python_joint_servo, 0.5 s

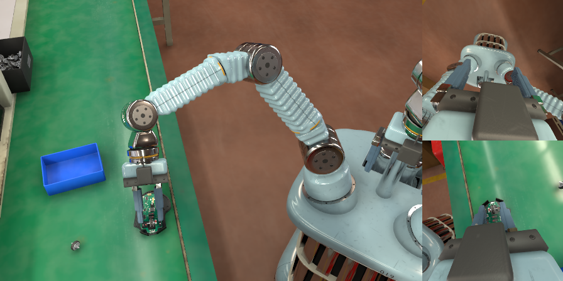R joints 56 14 33 78 14 66 -73, 545 -430 32, 51 43 -74, 64 -77 0, 33. L joints -73 18 -26 63 -6 115 45, 313 -3 212, 0 0 -100, 0 -100 0, 94. Torso joints 241. Camera 913 -32 833, -58 -37 -73, -53 85 -1
right.servo_j([0.973, 0.241, 0.583, 1.365, 0.251, 1.146, -1.282])
right.gripper.move(0.033)
left.servo_j([-1.269, 0.323, -0.447, 1.104, -0.108, 2.003, 0.791])
left.gripper.move(0.094)
torso.move(0.241)

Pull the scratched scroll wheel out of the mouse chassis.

right.servo_j([0.906, 0.382, 0.573, 1.115, 0.241, 1.369, -1.121])
